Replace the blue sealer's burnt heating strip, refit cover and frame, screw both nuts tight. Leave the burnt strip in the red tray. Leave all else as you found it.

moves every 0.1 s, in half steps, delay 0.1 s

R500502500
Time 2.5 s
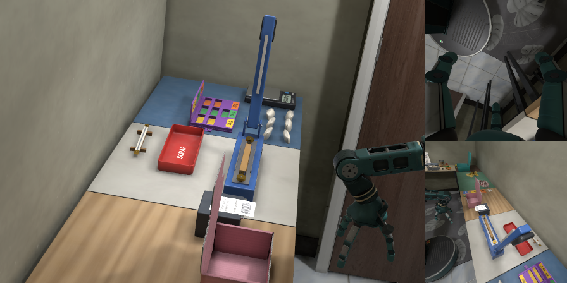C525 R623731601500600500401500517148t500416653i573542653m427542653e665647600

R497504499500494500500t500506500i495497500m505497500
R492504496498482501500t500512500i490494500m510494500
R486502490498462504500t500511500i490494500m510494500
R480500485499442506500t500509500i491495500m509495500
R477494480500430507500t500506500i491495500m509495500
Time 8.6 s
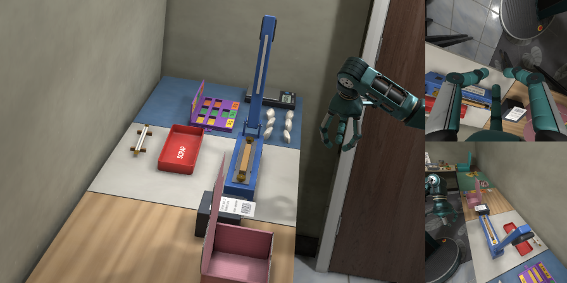C525 R606686666501600501479501402032t500476652i521512652m479512652e664648635

R504504509 B563504569
B563504569
B562504567
B558503564
B551503556
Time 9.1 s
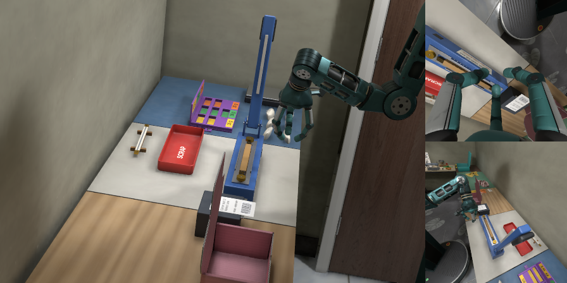C525 R571686671500600498505498400032t500476652i521512652m479512652e635648650

B542502547
B532502535
R503498495 B521501521
R495500514 B509501507
R489508519
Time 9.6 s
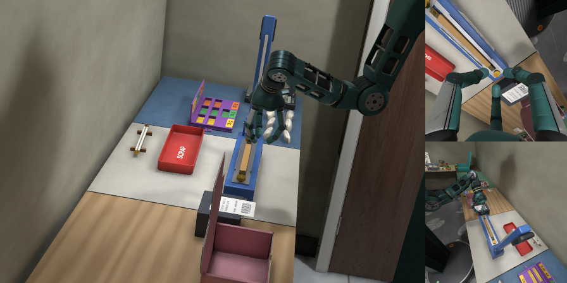C525 R556685663500600501518501402032t500476652i521512652m479512652e618647654

hold
hold
hold
hold
hold
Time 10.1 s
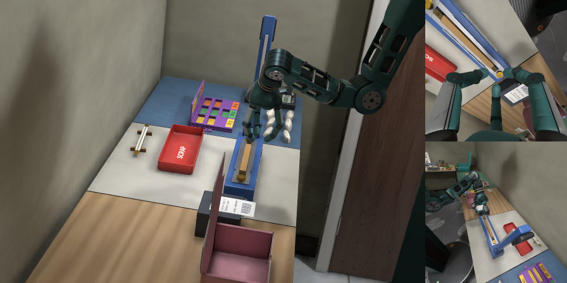C525 R556686663500600501517501402032t500476652i521512652m479512652e618647654

hold
hold
R496504495
R500502493 B500500500 E501500
R500502493 E514500
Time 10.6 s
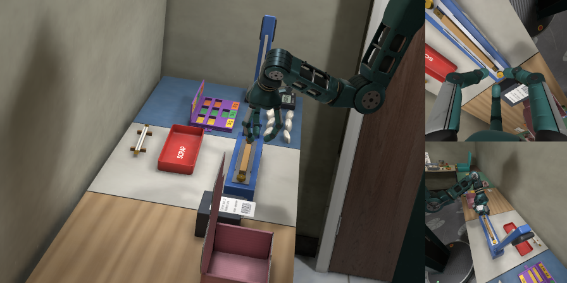C525 R556686664500600500518500402032t500476652i521512652m479512652e618647654

E542500
R497504500500500500500 E575500
E600500
E607500
R496504495 E594500
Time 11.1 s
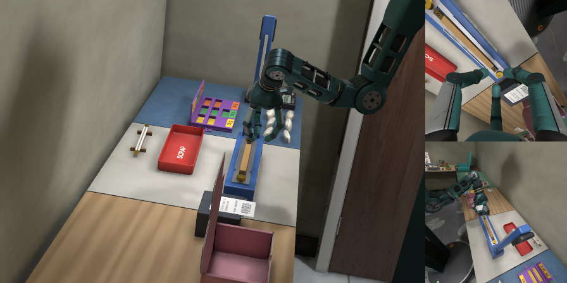C525 R556686664500600500518500402032t500476652i521512652m479512652e618647654

E564500
hold
hold
hold
hold
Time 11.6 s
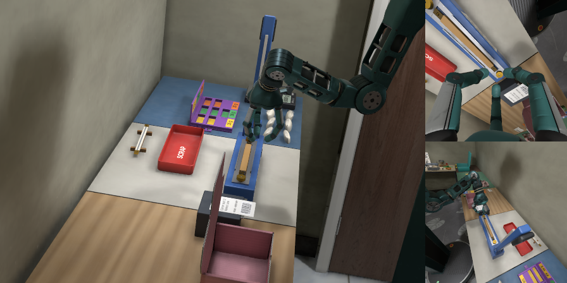C525 R556686664500600500518500402032t500476652i521512652m479512652e618647654

hold
hold
R490516489500494500500
R480530479500486500500
R466548463500476500500
R455564450500468500500
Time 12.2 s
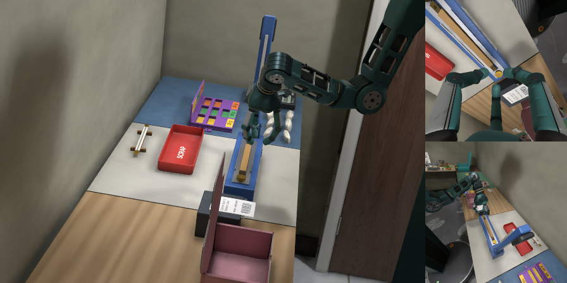C525 R554689661500600501525501403032t500476652i521512652m479512652e617647653

R456568452500470500500
R466562461500476500500
R480546477498486501500
R490528491
R496516499
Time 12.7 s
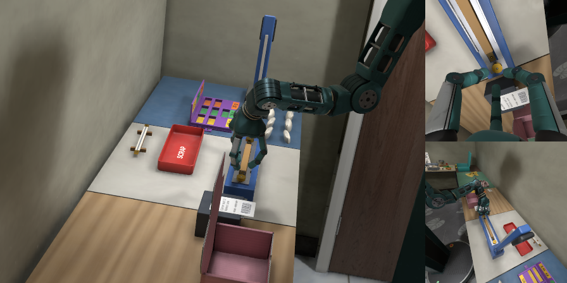C525 R546704651500600500545500411032t500476652i521512652m479512652e613646650

R497508499
hold
hold
hold
hold
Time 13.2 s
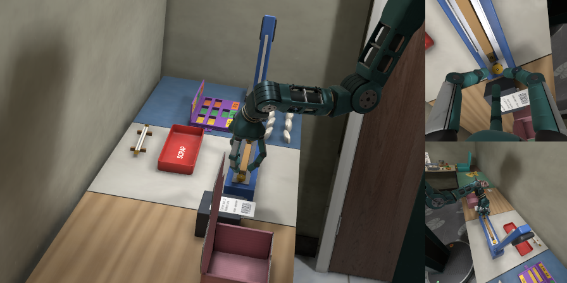C525 R546704651500600500545500411032t500476652i521512652m479512652e614646650

hold
R495506498
R492508496
hold
hold
R497504497
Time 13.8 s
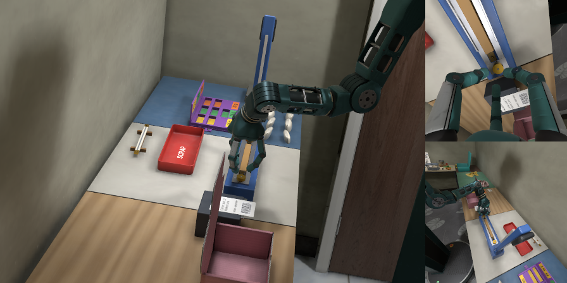C525 R545705651500600500545500411032t500476652i521512652m479512652e613645650

hold
R499512498
R502520499
R502530499
R502536499
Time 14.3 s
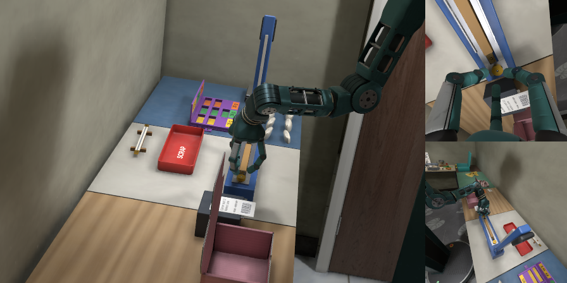C525 R546707652500600500545500411032t500476652i521512652m479512652e614646650

R502532499
R499524498
R497516497
hold
hold
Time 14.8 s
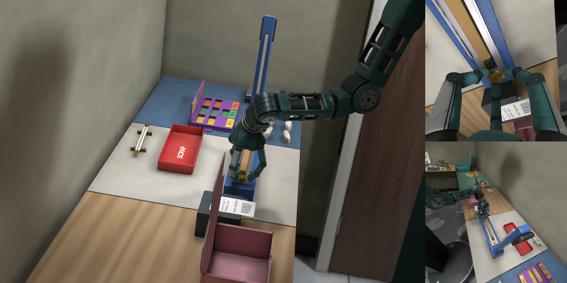C525 R547712652500600500545500411032t500476652i521512652m479512652e614646650

hold
Rt500505500i496498500m504498500
hold
Rt500505500i496498500m504498500
Rt500505500i496498500m504498500
Rt500500499i499500500m504498500
Rt500501500m501500500
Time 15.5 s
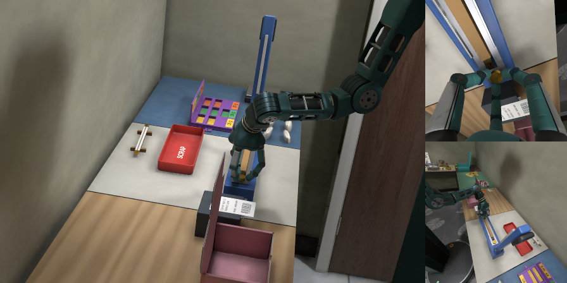C525 R547712652500600500545500411023t500480653i518510653m483510653e614646650

R497506497t500509496i489494495m510494495
Rt500517492i480488488m519489488
Rt500517492
hold
R497506497500484500500t500518491i479487487m520489488
R497506497500454500500t500519490i477486485m522487486
R497508497500434500500t500520490i476486485m522487486
R497512499502428499500t500513492i479488486m519489487
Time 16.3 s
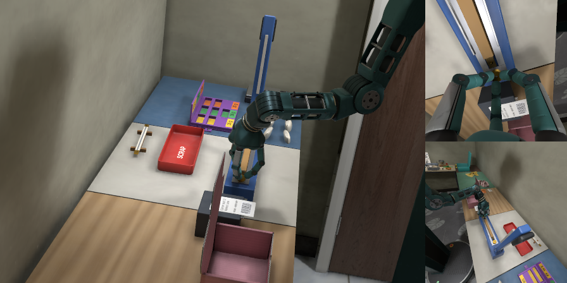C525 R547711652500600500564500423011t500488650i514508650m488507650e619647652

R497512499502428499500t500514492i478487486m520488486
R496512499499426498500t500515492i478487485m521488486
R496512499499426498500
R497512499500426500500
R495512498501442502500
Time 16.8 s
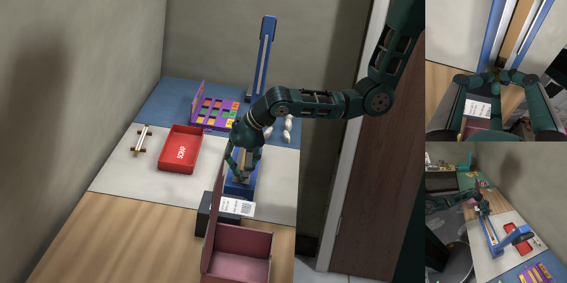C525 R547711652501600500598499479011t500488650i513508651m488507650e625648656

R495512498501472502500
hold
hold
R493508498
R495502498t500509495i484491490m515492491
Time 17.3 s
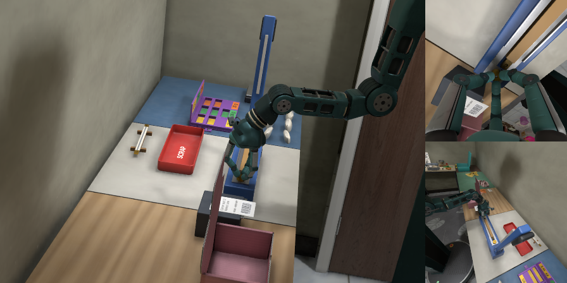C525 R547711652499600500600501498011t500488650i513508651m488507650e627649656

R495494498t500498499i496498497m503499498
R495484498t500491502i505503501m494504502
R495484498t500489503i506504502m492505502
R499496496t500492503
Rm496502501
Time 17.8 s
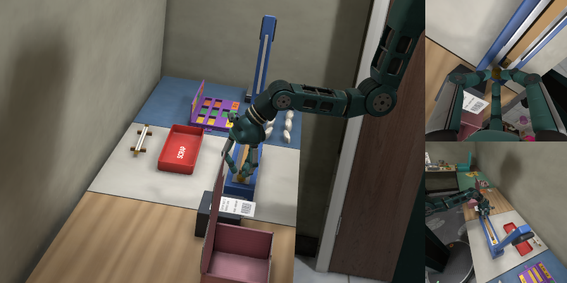C525 R547708652499600500600501499026t500478652i518510652m482510652e627649656

hold
R497506497499506498500t500503500i498499500m502499500
R497506499499538498500t500506500i496497500m504498500
R499506498499574498500
R499506496501592497500t500504500i496498500m504498500
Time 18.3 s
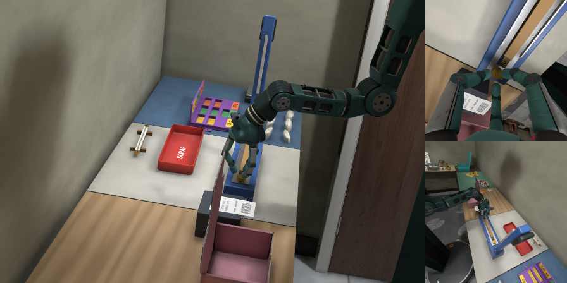C525 R547708652500600500596500470020t500482653i516509653m484509652e625648655

R497508497502598499500t500504498i495497498m504498498
R494508496500598500500t500511495i486492493m513492493
R494510496500598500500t500501500i498499500m501499500
R495510498500598500500t500505498i493496496m507496497
R497508497500598500500t500494503i506504504m495503504
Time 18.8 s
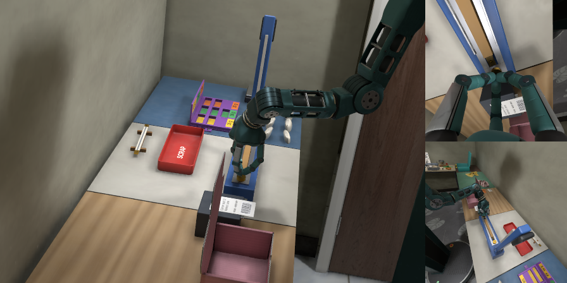C525 R547709652500600500534500406004t500489651i508505650m491505650e612645650

R497508497499600498500t500496502i505503503
R494510496499594498500
R492520496500560500500
R493530498500518500500
R495526498500460500500
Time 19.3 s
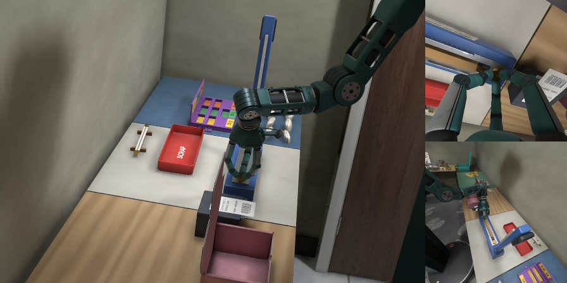C525 R547710652500600500471500404013t500485652i513507652m487507652e601640647

R497526497499408498500
R497524499499384498500m499501500
R496524499500378500500t500499501i501501501
R497524499500378500500
R497524499500380500500i501501501
